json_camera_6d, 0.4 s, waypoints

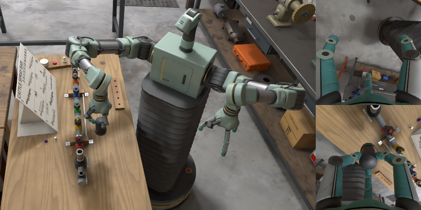R -253 72 1369, -12 70 71, -53 -65 55, 39, tips 0 -27 146, 23 14 146, -25 15 146. L 250 128 1257, -13 70 70, -88 -41 24, 142, tips 0 82 147, 71 -41 147, -71 -41 147. Base. Camera 2154, 13 -70 -70
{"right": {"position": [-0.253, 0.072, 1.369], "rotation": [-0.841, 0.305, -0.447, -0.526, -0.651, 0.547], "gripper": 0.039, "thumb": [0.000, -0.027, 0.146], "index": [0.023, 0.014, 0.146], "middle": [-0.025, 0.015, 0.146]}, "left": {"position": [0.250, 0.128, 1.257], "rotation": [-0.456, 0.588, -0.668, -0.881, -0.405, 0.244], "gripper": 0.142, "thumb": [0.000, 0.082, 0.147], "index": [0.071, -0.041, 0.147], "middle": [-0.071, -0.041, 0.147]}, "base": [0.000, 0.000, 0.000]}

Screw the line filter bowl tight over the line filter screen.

{"right": {"position": [-0.327, 0.140, 1.296], "rotation": [-0.540, 0.544, -0.642, -0.831, -0.465, 0.305], "gripper": 0.025, "thumb": [0.000, -0.017, 0.142], "index": [0.010, 0.006, 0.140], "middle": [-0.012, 0.007, 0.141]}, "left": {"position": [0.250, 0.128, 1.257], "rotation": [-0.456, 0.588, -0.668, -0.881, -0.406, 0.244], "gripper": 0.142, "thumb": [0.000, 0.082, 0.147], "index": [0.071, -0.041, 0.147], "middle": [-0.071, -0.041, 0.147]}, "base": [0.000, 0.000, 0.000]}
